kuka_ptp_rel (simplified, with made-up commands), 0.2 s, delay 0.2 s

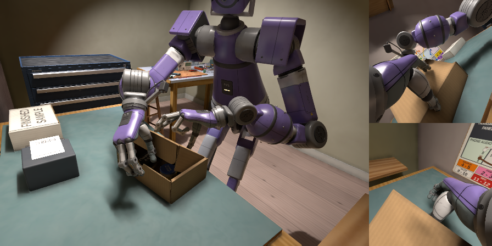R joints 72 13 -42 91 37 -73 44, 583 55 103, -8 41 -91, 98 19 0, 48, tips 15 14 124, 24 77 125, 6 78 125, -10 41 65. L joints 27 31 -23 134 38 -43 -14, 437 26 105, 48 -37 -79, -47 66 -59, 96, tips 10 9 122, 23 -104 125, 6 -106 125, -10 -40 66. Torso joints 421. Base. Camera 893 386 419, -75 -53 -41, -59 80 5

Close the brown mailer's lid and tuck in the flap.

R: GRIP(46.4)
L: SET_thumb({thumb_x 2.4, thumb_y 0.3, thumb_z 0.3})
